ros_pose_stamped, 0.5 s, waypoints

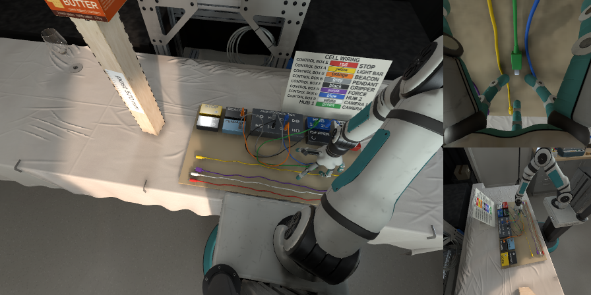R 418 -177 31, -3 -6 -100, 59 -81 3, 135, tips 0 -118 127, 112 -37 129, 13 18 147, -51 70 146, -22 -8 146. Base. Camera 5 196 870, 46 8 -88, 17 -99 0
pose: {position: {x: 0.4182, y: -0.1770, z: 0.0313}, orientation: {x: 0.950, y: 0.310, z: -0.023, w: 0.026}}
gripper: {position: 0.1354}
thumb: {thumb_x: 0.0000, thumb_y: -0.1184, thumb_z: 0.1269}
index: {index_x: 0.1117, index_y: -0.0365, index_z: 0.1291}
middle: {middle_x: 0.0134, middle_y: 0.0181, middle_z: 0.1466}
ring: {ring_x: -0.0506, ring_y: 0.0697, ring_z: 0.1464}
little: {little_x: -0.0217, little_y: -0.0075, little_z: 0.1464}
base: {forward: 0.0000, left: 0.0000, turn_left: 0.000}

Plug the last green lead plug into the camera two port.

pose: {position: {x: 0.4178, y: -0.1446, z: 0.0308}, orientation: {x: 0.950, y: 0.311, z: -0.019, w: 0.029}}
gripper: {position: 0.1355}
thumb: {thumb_x: 0.0000, thumb_y: -0.1183, thumb_z: 0.1266}
index: {index_x: 0.1116, index_y: -0.0365, index_z: 0.1292}
middle: {middle_x: 0.0129, middle_y: 0.0174, middle_z: 0.1458}
ring: {ring_x: -0.0509, ring_y: 0.0699, ring_z: 0.1463}
little: {little_x: -0.0214, little_y: -0.0075, little_z: 0.1463}
